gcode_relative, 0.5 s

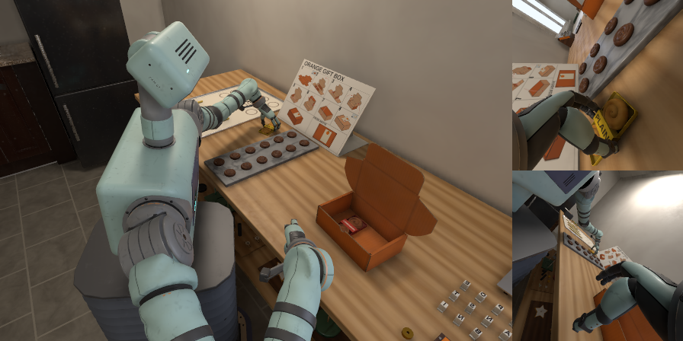R 316 -106 142, 3 37 -93, 8 93 37, 72, tips 13 -3 105, 17 81 106, 3 81 105. L 360 701 14, 16 18 -97, -76 65 0, 51, tips 13 -6 105, 18 -69 105, 3 -70 105. Base. Camera 197 -600 757, 6 79 -61, 100 -8 0

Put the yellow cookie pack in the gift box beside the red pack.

T1 G91 G1 X0.0 Y0.0 Z0.0 A0.0 B0.0 C0.0 S71.3
T2 G91 G1 X0.0 Y0.0 Z0.0 A0.0 B0.0 C0.0 S33.7
T2 M100 (thumb) 0.0 -10.7 -1.2
T2 M100 (index) -0.6 7.3 -0.9
T2 M100 (middle) -0.1 4.0 -0.8
